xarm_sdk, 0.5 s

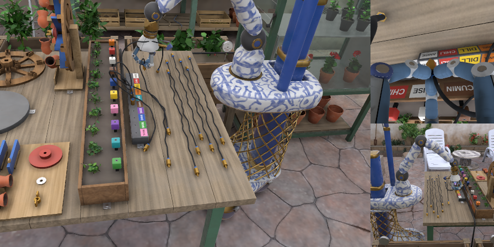R 535 -26 98, 12 -10 -99, 67 74 1, 6, tips 0 -11 131, 10 5 132, -10 5 131. Base. Camera 677 1229 805, -21 -75 -63, -97 20 9
arm.set_servo_cartesian([534.8, -26.2, 98.3, 179.6, 8.9, 138.0])
arm.set_gripper_position(38)
arm.move_thumb(0.0, -10.6, 131.0)
arm.move_index(10.3, 5.2, 131.6)
arm.move_middle(-10.4, 4.6, 131.0)
base.move(0.0, 0.0, 0.0)

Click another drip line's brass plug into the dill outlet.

arm.set_servo_cartesian([582.2, 36.9, 89.0, 166.5, 2.3, 104.5])
arm.set_gripper_position(0)
arm.move_thumb(0.0, -5.3, 127.3)
arm.move_index(0.9, 0.3, 124.7)
arm.move_middle(-0.4, 0.7, 125.0)
base.move(0.2, -0.1, 0.0)
